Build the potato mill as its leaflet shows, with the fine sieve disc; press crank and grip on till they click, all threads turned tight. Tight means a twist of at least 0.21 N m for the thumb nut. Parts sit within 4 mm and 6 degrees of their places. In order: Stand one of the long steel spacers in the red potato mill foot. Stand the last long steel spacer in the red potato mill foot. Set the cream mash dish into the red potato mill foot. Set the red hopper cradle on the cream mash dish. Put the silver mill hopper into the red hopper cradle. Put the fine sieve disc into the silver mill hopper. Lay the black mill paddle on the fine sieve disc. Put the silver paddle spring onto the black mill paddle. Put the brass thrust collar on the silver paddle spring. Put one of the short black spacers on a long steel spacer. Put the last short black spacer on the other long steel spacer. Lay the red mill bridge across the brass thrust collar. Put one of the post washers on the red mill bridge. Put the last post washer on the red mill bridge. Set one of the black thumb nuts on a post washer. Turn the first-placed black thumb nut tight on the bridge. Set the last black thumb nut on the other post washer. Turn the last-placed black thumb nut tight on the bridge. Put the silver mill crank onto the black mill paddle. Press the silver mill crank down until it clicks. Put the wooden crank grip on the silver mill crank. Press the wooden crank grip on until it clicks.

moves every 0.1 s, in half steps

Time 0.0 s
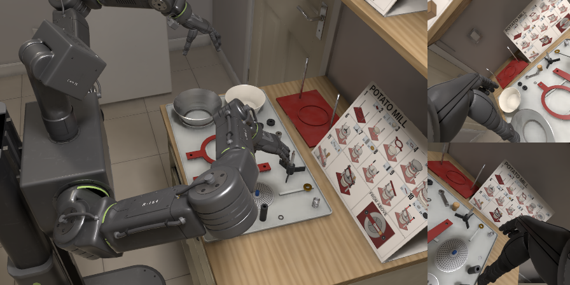C545 R535702438500600500597500525081t513490603i518589604m503590605r489590602l476588586e504641357 L494672521500600500403500475081t513510603i518411604m503410605r489410602l476412586e400642538

R500498497 L498498496
R500494497 L498492496
R497480497e500482500 L497480497e503480500
R497462497e500464500 L498462499e503462500
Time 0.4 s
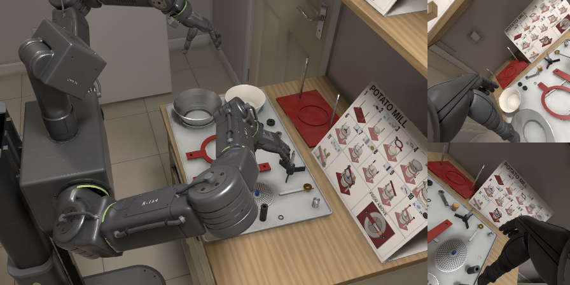C545 R535700438500600500597500525081t513490603i518589604m503590605r489590602l476588586e504640357 L494670521500600500403500475081t513510603i518411604m503410605r489410602l476412586e400641538

R497444497e500450500 L497446497e501448498
R500438497e500448500 L498438496e503442497
R500442497e500450500 L498440496e503444497
R500450497e502452501 L500448497e503448500
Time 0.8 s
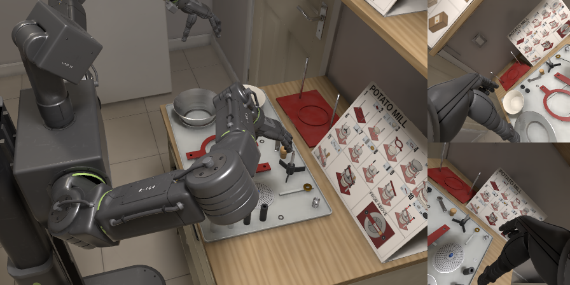C545 R535689438500600500597500525081t513490603i518589604m503590605r489590602l476588586e504631357 L494660521500600500403500475081t513510603i518411604m503410605r489410602l476412586e400631537

R497462497e503456503 L498462499e502456504
R497478497e503470503 L498478499e502472504
hold
hold
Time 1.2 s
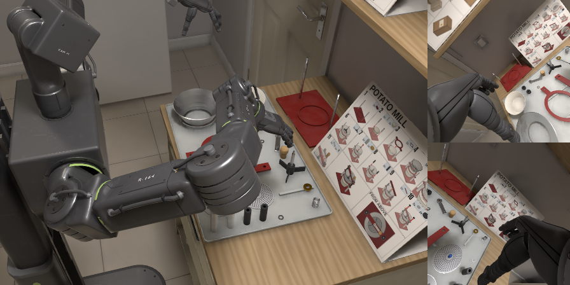C545 R535686438500600500597500525081t513490603i518589604m503590605r489590602l476588586e504625357 L494656521500600500403500475081t513510603i518411604m503410605r489410602l476412586e400626538

R500498497
hold
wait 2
B499503494
B496509485
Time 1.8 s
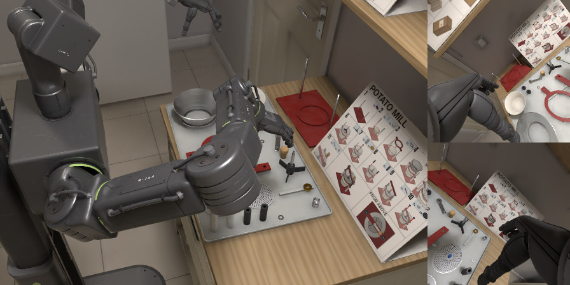C545 R535686437500600500597500525081t513490603i518589604m503590605r489590602l476588586e504625357 L494656520500600500403500475081t513510603i518411604m503410605r489410602l476412586e400626538

L497498497 B493516474
B491523463
B489528453
B487533445
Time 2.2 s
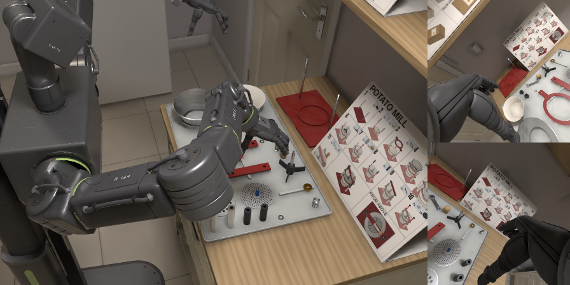C545 R531686431500600500599500514081t513490603i518589604m503590605r489590602l476588586e491625355 L499656518500600500401500486081t513510603i518411604m503410605r489410602l476412586e408626546

B486538438
B485542432
B484545427
B484547423
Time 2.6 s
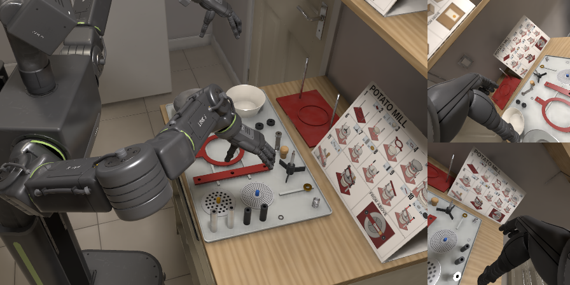C545 R521686422500600500600500494081t513490603i518589604m503590605r489590602l476588586e467625356 L508656514500600500400500506081t513510603i518411604m503410605r489410602l476412586e424626560

B484548421
B483548422
B483547423
B484545426
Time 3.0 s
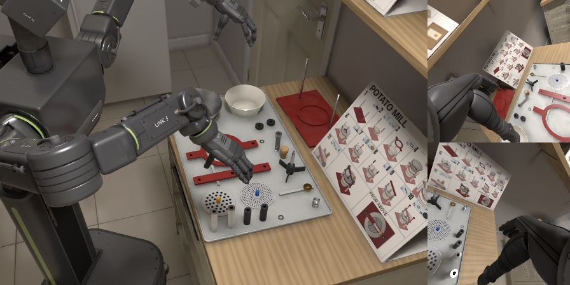C545 R508686415500600500595500470081t513490603i518589604m503590605r489590602l476588586e440625363 L517656507500600500405500530081t513510603i518411604m503410605r489410602l476412586e447626571

B485542431
B486538437
B488534444
B489529452
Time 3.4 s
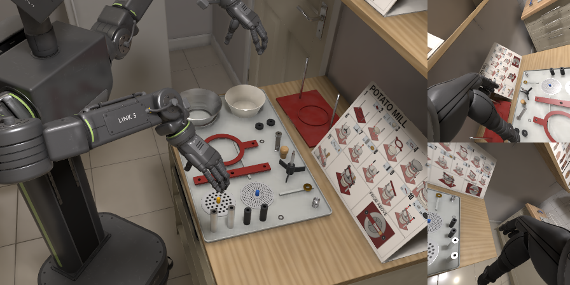C545 R496686411500600500588500452081t513490603i518589604m503590605r489590602l476588586e419625373 L523656499500600500412500548081t513510603i518411604m503410605r489410602l476412586e467626575

B491523461
B493517471
B496511482
hold
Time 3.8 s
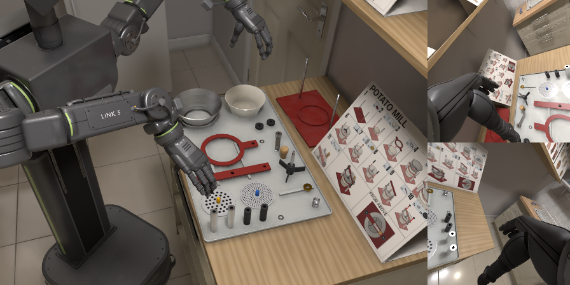C545 R491686409500600500583500444081t513490603i518589604m503590605r489590602l476588586e410625379 L525656495500600500417500556081t513510603i518411604m503410605r489410602l476412586e476625576

hold
hold
hold
hold
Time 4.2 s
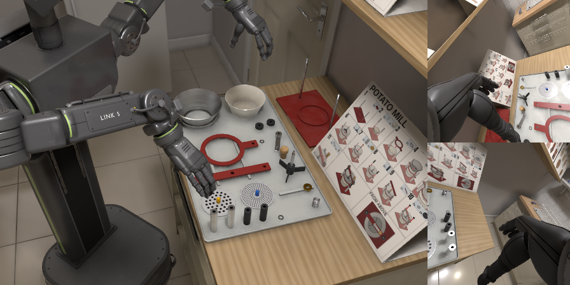C545 R491686409500600500583500444081t513490603i518589604m503590605r489590602l476588586e410625379 L525656495500600500417500556081t513510603i518411604m503410605r489410602l476412586e476626576

hold
hold
hold
hold
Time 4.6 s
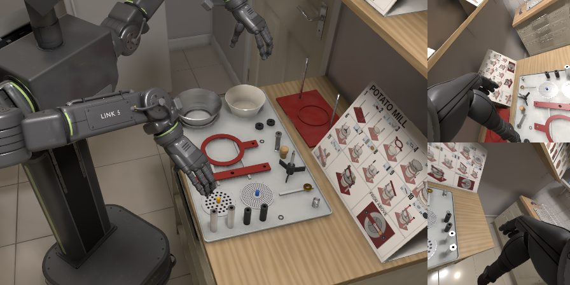C545 R491686409500600500583500444081t513490603i518589604m503590605r489590602l476588586e410625379 L525656495500600500417500556081t513510603i518411604m503410605r489410602l476412586e476626576

E509495
E533482
E563466
E586454
